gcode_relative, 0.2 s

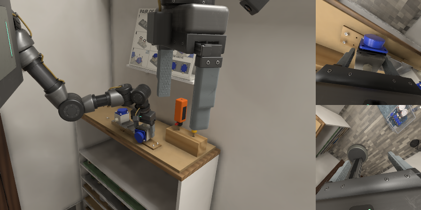R 441 -396 467, 0 0 -100, 0 -100 0, 110. L 588 264 63, 15 14 -98, -67 75 0, 76. Base. Camera 316 -661 570, 32 88 -35, 95 -32 5

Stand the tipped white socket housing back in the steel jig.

T2 G91 G1 X-1.0 Y-2.7 Z1.1 A8.1 B-8.8 C-1.1 S76.4
